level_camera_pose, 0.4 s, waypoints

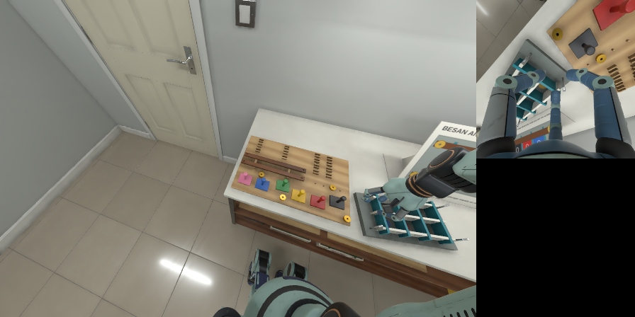R 481 546 163, 3 100 1, -4 -1 100, 39, tips 0 -28 146, 24 14 146, -24 13 147. Base. Head 19 58. Camera 1473, 0 84 54, 100 0 0
R620637291503600501496499600039t500500500i500500500m500500500 B500500500 E500500

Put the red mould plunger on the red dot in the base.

R592637299501600500556499583039
